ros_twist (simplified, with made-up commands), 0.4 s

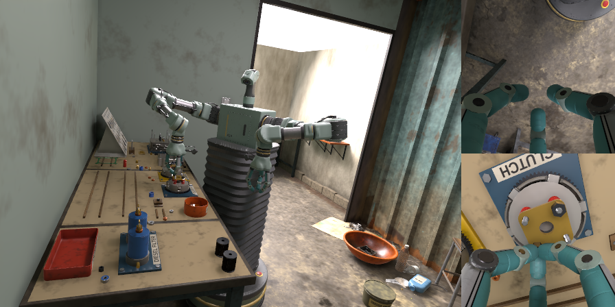R 446 -103 98, 0 0 -100, 100 9 0, 0, tips 0 -8 144, 7 4 145, -7 4 145. L 352 312 127, 1 0 -100, -95 -32 0, 24, tips 0 20 147, 17 -10 147, -17 -10 147. Base. Camera 1381 847 550, -80 -55 -24, -58 80 13

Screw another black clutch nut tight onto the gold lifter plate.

right_twist: {linear: {x: 0.000, y: 0.000, z: 0.001}, angular: {x: 0.00, y: -0.01, z: -0.60}}
right_gripper: {position: 0.000}
right_thumb: {thumb_x: 0.000, thumb_y: 0.003, thumb_z: -0.001}
right_index: {index_x: -0.003, index_y: -0.002, index_z: -0.002}
right_middle: {middle_x: 0.003, middle_y: -0.001, middle_z: -0.003}
left_twist: {linear: {x: 0.000, y: 0.000, z: 0.000}, angular: {x: 0.00, y: 0.00, z: 0.00}}
left_gripper: {position: 0.024}
left_thumb: {thumb_x: 0.000, thumb_y: 0.000, thumb_z: 0.000}
left_index: {index_x: 0.000, index_y: 0.000, index_z: 0.000}
left_middle: {middle_x: 0.000, middle_y: 0.000, middle_z: 0.000}
cmd_vel: {linear: {x: 0.000, y: 0.000}, angular: {z: 0.000}}
